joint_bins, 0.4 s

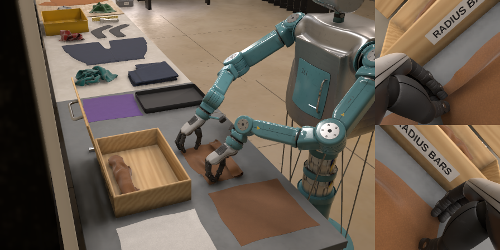R joints 58 19 -72 73 25 -61 58, 590 -99 865, 1 0 -100, 100 4 1, 39, tips 15 21 124, 21 74 125, 4 75 125. L joints 53 21 -67 79 18 -68 65, 573 117 864, 2 0 -100, -99 -11 -2, 0, tips 15 -40 123, 21 -55 125, 4 -53 124. Torso joints 372. Base. Camera 1075 1196 1736, -30 -82 -48, -94 34 0

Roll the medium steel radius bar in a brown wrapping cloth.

128 128 128 129 127 128 129 74 128 135 127 128 124 127 128 126 128 128 128 128 128 128 128 128 0 128 128 128 128 128 128 128 128 128 128 128 128 128
